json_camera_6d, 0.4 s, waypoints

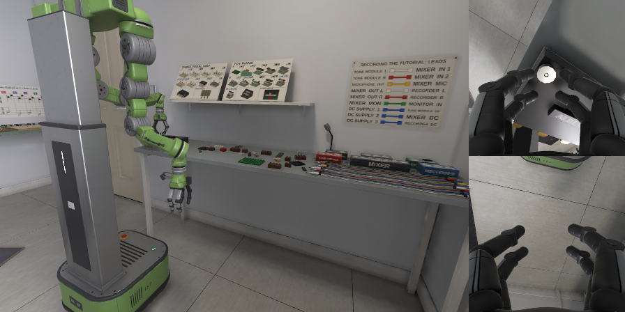R -238 216 959, -2 97 24, 23 -23 94, 60, tips 18 -38 147, 18 38 147, -18 38 147, -18 -38 147. L -559 -178 1648, -1 98 17, 100 0 9, 34, tips 19 25 146, 18 -25 146, -18 -21 145, -18 21 146. Base. Camera 1107, 2 -97 -24
{"right": {"position": [-0.238, 0.216, 0.959], "rotation": [-0.973, -0.077, 0.219, 0.231, -0.234, 0.944], "gripper": 0.060, "thumb": [0.018, -0.038, 0.147], "index": [0.018, 0.038, 0.147], "middle": [-0.018, 0.038, 0.147], "ring": [-0.018, -0.038, 0.147]}, "left": {"position": [-0.559, -0.178, 1.648], "rotation": [-0.087, -0.174, 0.981, 0.996, -0.001, 0.088], "gripper": 0.034, "thumb": [0.019, 0.025, 0.146], "index": [0.018, -0.025, 0.146], "middle": [-0.018, -0.021, 0.145], "ring": [-0.018, 0.021, 0.146]}, "base": [0.000, 0.000, 0.000]}

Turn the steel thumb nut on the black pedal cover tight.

{"right": {"position": [-0.238, 0.216, 0.959], "rotation": [-0.973, -0.071, 0.220, 0.231, -0.227, 0.946], "gripper": 0.061, "thumb": [0.018, -0.039, 0.147], "index": [0.018, 0.038, 0.147], "middle": [-0.018, 0.038, 0.147], "ring": [-0.018, -0.038, 0.147]}, "left": {"position": [-0.546, -0.181, 1.657], "rotation": [-0.836, -0.081, 0.543, 0.548, -0.190, 0.815], "gripper": 0.034, "thumb": [0.019, 0.025, 0.146], "index": [0.018, -0.025, 0.146], "middle": [-0.018, -0.025, 0.146], "ring": [-0.018, 0.025, 0.147]}, "base": [0.000, 0.000, 0.000]}
